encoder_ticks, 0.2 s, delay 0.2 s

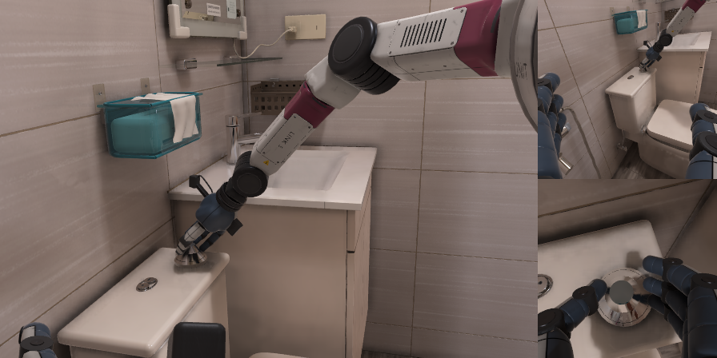R joints 102 45 26 57 112 0 -64, 732 -564 728, 67 -12 -73, -18 -98 0, 37, tips 0 -31 145, 23 24 146, 0 24 146, -23 28 147. L joints 127 13 -9 140 105 -95 -126, 429 109 941, 52 -85 -7, -84 -50 -22, 126, tips 0 76 145, 23 -74 147, 0 -74 147, -23 -74 147. Torso joints 160. Camera 295 331 1135, 26 -93 -26, -96 -27 -3
3211,2558,2348,2693,3319,2044,1317,37,0,-31,145,23,24,146,0,24,146,-23,28,147,3491,2198,1947,3639,3242,967,615,126,0,76,145,23,-74,147,0,-74,147,-23,-74,147,160

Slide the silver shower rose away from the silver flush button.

3350,2498,2106,2823,3443,1941,1337,46,0,-35,145,23,31,146,0,31,146,-23,32,147,3491,2198,1947,3639,3242,967,615,126,0,76,145,23,-74,147,0,-74,147,-23,-74,147,160
